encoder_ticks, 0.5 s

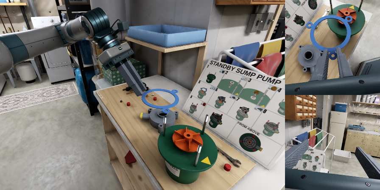R joints 45 75 9 142 -116 72 47, 520 -381 537, 98 18 -7, 18 -98 -3, 128. L joints 90 51 -76 133 -97 70 31, 528 110 242, 34 -47 -82, -80 -59 0, 21. Torso joints 663. Base. Camera 298 -293 491, 44 74 -50, 86 -52 -1
2557,2896,2150,3661,726,2869,2585,128,3075,2631,1188,3560,942,2841,2398,21,663,0,0,2048

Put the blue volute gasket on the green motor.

2569,2900,2141,3658,729,2868,2586,128,3090,2422,1169,3477,890,2858,2473,0,660,0,0,2048
